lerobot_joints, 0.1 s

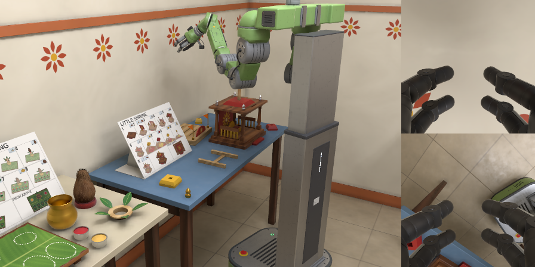R joints 75 -29 88 51 124 143 -98, 184 -566 239, 0 0 -100, -84 54 0, 30, tips 19 -23 147, 18 23 147, -18 23 146, -18 -23 146. L joints -25 34 55 44 5 -105 -31, 743 22 548, 78 16 -61, -21 98 -1, 31, tips 19 24 146, 18 -23 147, -18 -23 146, -18 23 146. Torso joints 759. Base. Camera -1039 1594 895, 67 -65 -34, -70 -72 0
{"right_j1.pos": 74.6, "right_j2.pos": -28.9, "right_j3.pos": 87.7, "right_j4.pos": 51.3, "right_j5.pos": 124.1, "right_j6.pos": 142.5, "right_j7.pos": -97.5, "right_grip.pos": 24, "right_thumb_x.pos": 18.8, "right_thumb_y.pos": -23.0, "right_thumb_z.pos": 146.8, "right_index_x.pos": 18.4, "right_index_y.pos": 22.8, "right_index_z.pos": 146.7, "right_middle_x.pos": -18.4, "right_middle_y.pos": 22.5, "right_middle_z.pos": 146.4, "right_ring_x.pos": -18.4, "right_ring_y.pos": -22.7, "right_ring_z.pos": 146.4, "left_j1.pos": -24.7, "left_j2.pos": 33.9, "left_j3.pos": 55.4, "left_j4.pos": 43.9, "left_j5.pos": 5.0, "left_j6.pos": -104.9, "left_j7.pos": -30.5, "left_grip.pos": 25, "left_thumb_x.pos": 18.7, "left_thumb_y.pos": 23.7, "left_thumb_z.pos": 146.4, "left_index_x.pos": 18.4, "left_index_y.pos": -23.3, "left_index_z.pos": 146.5, "left_middle_x.pos": -18.4, "left_middle_y.pos": -23.2, "left_middle_z.pos": 146.1, "left_ring_x.pos": -18.4, "left_ring_y.pos": 23.3, "left_ring_z.pos": 146.5, "t1.pos": 758.9, "forward.pos": 0.0, "left.pos": 0.0, "turn_left.pos": 0.0}

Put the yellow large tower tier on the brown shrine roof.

{"right_j1.pos": 74.8, "right_j2.pos": -29.3, "right_j3.pos": 88.0, "right_j4.pos": 51.6, "right_j5.pos": 124.1, "right_j6.pos": 142.6, "right_j7.pos": -97.7, "right_grip.pos": 24, "right_thumb_x.pos": 18.8, "right_thumb_y.pos": -22.9, "right_thumb_z.pos": 146.8, "right_index_x.pos": 18.4, "right_index_y.pos": 23.3, "right_index_z.pos": 146.7, "right_middle_x.pos": -18.4, "right_middle_y.pos": 22.6, "right_middle_z.pos": 146.4, "right_ring_x.pos": -18.4, "right_ring_y.pos": -22.8, "right_ring_z.pos": 146.3, "left_j1.pos": -23.5, "left_j2.pos": 27.1, "left_j3.pos": 59.6, "left_j4.pos": 47.2, "left_j5.pos": 6.0, "left_j6.pos": -109.4, "left_j7.pos": -27.0, "left_grip.pos": 45, "left_thumb_x.pos": 18.7, "left_thumb_y.pos": 38.6, "left_thumb_z.pos": 146.4, "left_index_x.pos": 18.4, "left_index_y.pos": -38.3, "left_index_z.pos": 146.5, "left_middle_x.pos": -18.4, "left_middle_y.pos": -38.2, "left_middle_z.pos": 146.1, "left_ring_x.pos": -18.4, "left_ring_y.pos": 38.2, "left_ring_z.pos": 146.4, "t1.pos": 758.9, "forward.pos": 0.3, "left.pos": -0.2, "turn_left.pos": 0.0}
